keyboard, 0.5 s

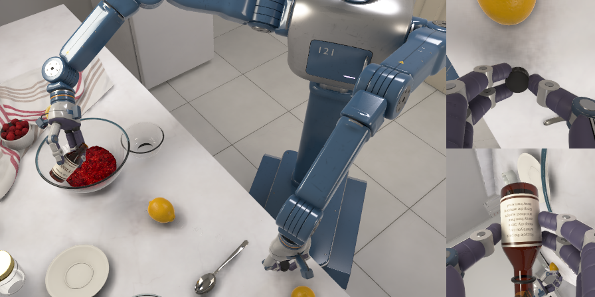R -387 816 656, 16 43 -89, 29 84 46, 33, tips 0 -25 145, 12 24 146, -12 26 146. L 138 947 444, -2 100 6, -94 0 -35, 13, tips 0 14 145, 12 -17 146, -12 -15 146. Camera 1887, 0 76 65, 100 0 0

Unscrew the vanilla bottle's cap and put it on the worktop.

R> a41 f17 w46 k2 q1 j5 x14 L> d1 f22 k1 e1 l1 x13
